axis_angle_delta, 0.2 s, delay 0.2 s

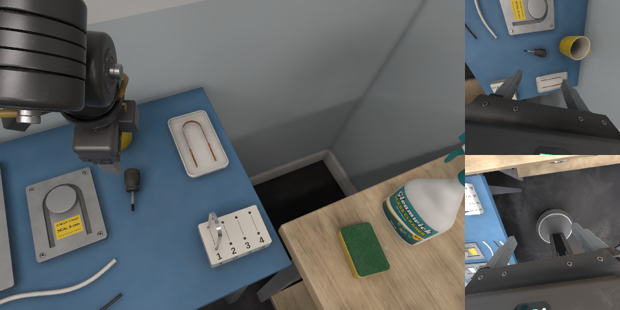R 450 84 285, 0 0 -100, 0 -100 0, 110. L 432 587 229, 6 21 -98, 45 87 21, 78. Camera 421 277 674, 31 40 -86, 86 -50 8

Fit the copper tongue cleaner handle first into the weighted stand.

right position: -0.1 0.0 0.1
left position: 5.1 4.6 0.1; rotation: 0.40 -0.01 -0.92 34.3; gripper: 6.2
